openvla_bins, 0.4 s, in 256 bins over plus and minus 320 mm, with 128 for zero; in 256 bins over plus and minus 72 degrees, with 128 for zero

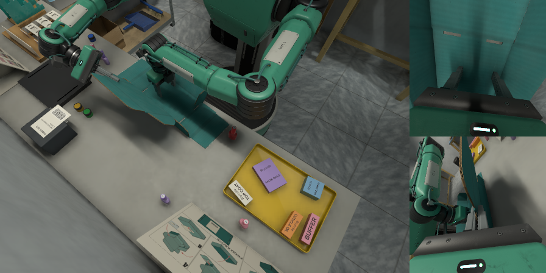R -304 -188 765, 83 48 27, -55 80 25, 3. L -157 -196 930, 1 46 89, 68 -66 33, 66. Base. Camera 752, -1 -46 -89

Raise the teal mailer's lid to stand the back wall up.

133 122 129 117 119 132 0 128 128 128 128 128 128 152 128 128 128
